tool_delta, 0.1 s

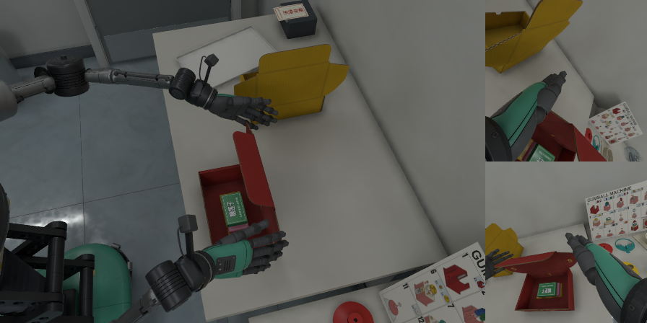R -19 791 343, -3 64 77, 99 12 -6, 30, tips 56 104 75, 26 143 97, 4 154 102, -18 145 97, -40 123 85. L 38 844 644, 61 20 -77, -62 -49 -62, 28, tips 55 -104 74, 27 -143 97, 4 -150 106, -18 -144 98, -40 -121 88. Base. Camera 1842, 0 84 54, 100 0 0

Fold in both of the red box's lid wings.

R501526516498514513499t499500500i500500500m500500500r500500501 L500500500500500500499t500499500i500499499m500497496r500500500l499498497 B500500500
